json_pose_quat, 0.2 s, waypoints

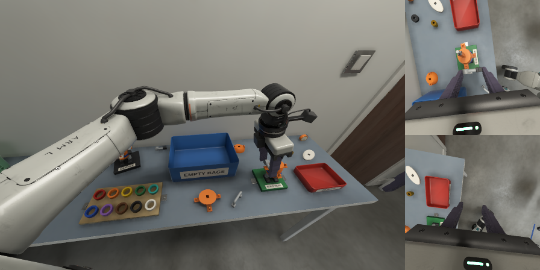R 421 -449 177, 0 0 -100, -94 -34 0, 58. L 493 -137 135, 8 -23 -97, -94 -33 0, 59. Base. Head 13 40. Camera 153 20 524, 75 17 -64, 23 -97 0
{"right": {"position": [0.421, -0.449, 0.177], "rotation": [0.001, 0.819, -0.573, 0.000], "gripper": 0.058}, "left": {"position": [0.493, -0.137, 0.135], "rotation": [0.072, 0.810, -0.574, 0.101], "gripper": 0.059}, "base": [0.000, 0.000, 0.000], "head": [0.230, 0.699]}

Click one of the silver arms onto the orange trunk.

{"right": {"position": [0.421, -0.450, 0.177]}, "left": {"position": [0.496, -0.146, 0.130], "rotation": [0.071, 0.810, -0.574, 0.100], "gripper": 0.049}}
